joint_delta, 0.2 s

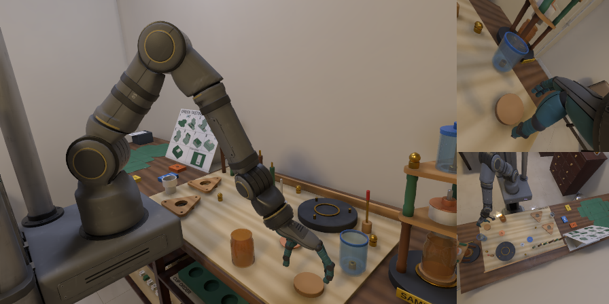R joints 38 33 -8 124 -127 17 154, 327 -328 69, 0 0 -100, 28 -96 0, 75, tips 13 -4 104, 18 83 105, 3 83 105. Torso joints 568. Base. Camera -94 -618 492, 60 74 -30, 76 -65 -8

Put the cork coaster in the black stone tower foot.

R529549548475492536511501t500500500i500500500m500500500 B500500500
